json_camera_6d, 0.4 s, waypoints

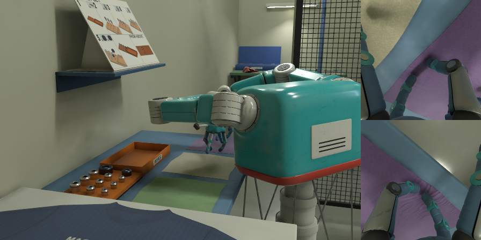R 211 80 1821, 1 98 22, 91 8 -41, 8, tips 0 -11 121, 96 0 109, 0 11 121, -96 0 109. L 151 123 1619, 2 98 22, -90 -8 42, 28, tips 0 22 124, 96 0 109, 0 -20 124, -90 0 114. Base. Camera 488, -1 -98 -22
{"right": {"position": [0.211, 0.080, 1.821], "rotation": [0.417, -0.204, 0.886, 0.909, 0.081, -0.410], "gripper": 0.008, "thumb": [0.000, -0.011, 0.121], "index": [0.096, 0.000, 0.109], "middle": [0.000, 0.011, 0.121], "ring": [-0.096, 0.000, 0.109]}, "left": {"position": [0.151, 0.123, 1.619], "rotation": [-0.427, 0.203, -0.881, -0.904, -0.078, 0.421], "gripper": 0.028, "thumb": [0.000, 0.022, 0.124], "index": [0.096, 0.000, 0.109], "middle": [0.000, -0.020, 0.124], "ring": [-0.090, 0.000, 0.114]}, "base": [0.000, 0.000, 0.000]}

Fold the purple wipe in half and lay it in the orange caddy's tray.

{"right": {"position": [0.210, 0.081, 1.821], "rotation": [0.417, -0.203, 0.886, 0.909, 0.079, -0.410], "gripper": 0.037, "thumb": [0.000, -0.027, 0.124], "index": [0.097, 0.000, 0.108], "middle": [0.000, 0.025, 0.124], "ring": [-0.097, 0.000, 0.108]}, "left": {"position": [0.151, 0.123, 1.618], "rotation": [-0.427, 0.201, -0.881, -0.904, -0.077, 0.421], "gripper": 0.034, "thumb": [0.000, 0.024, 0.125], "index": [0.097, 0.000, 0.109], "middle": [0.000, -0.023, 0.125], "ring": [-0.094, 0.000, 0.111]}, "base": [0.000, 0.000, 0.000]}
